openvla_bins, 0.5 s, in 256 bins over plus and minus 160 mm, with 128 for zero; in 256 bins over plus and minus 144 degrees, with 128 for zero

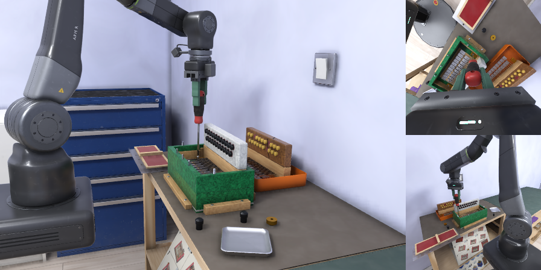R -10 -103 1084, -2 97 23, 46 -20 86, 31. Base. Camera 387, 1 -97 -23

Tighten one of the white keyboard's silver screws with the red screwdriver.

127 134 129 127 161 136 52 128 128 128
